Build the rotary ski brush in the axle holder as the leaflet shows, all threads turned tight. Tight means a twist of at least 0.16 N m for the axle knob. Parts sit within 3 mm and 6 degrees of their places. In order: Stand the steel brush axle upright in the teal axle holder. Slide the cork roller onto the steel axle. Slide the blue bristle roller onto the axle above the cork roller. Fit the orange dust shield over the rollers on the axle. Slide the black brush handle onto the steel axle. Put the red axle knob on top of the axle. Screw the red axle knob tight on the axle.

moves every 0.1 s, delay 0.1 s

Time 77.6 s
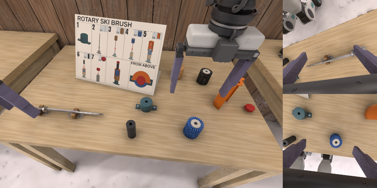C548 R539577314500600500599500488128e603512274 L409593309524597497408523531128e361537242

L516517506491473504500e504512521
Re500500500 L516516508491472506500e506509524
L515514507492474507500e506505524
L513511507493475508500e507502524
L512510507495476508500e508500523
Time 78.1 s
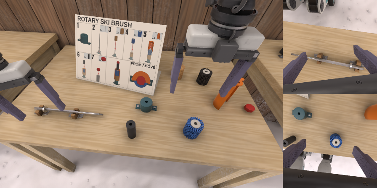C548 R539577314500600500599500488128e603512274 L417601312517598492403515478128e364544255

L510508508497476509500e508497521
L508506508498477510500e508495520
L505505508499478511500e509493521
L503503509500478511500e509493519
Re500500500 L501501509502479511500e509491517
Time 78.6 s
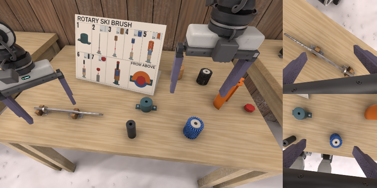C548 R539577314500600500599500488128e603512274 L422605317502600491422496438128e369541267

L499500509503480511500e510489516
Re500500500 L498499509504481511500e509488514
L497498509505482510500e509486512
L495496509506483510500e508486510
L494495509506484509500e507489509
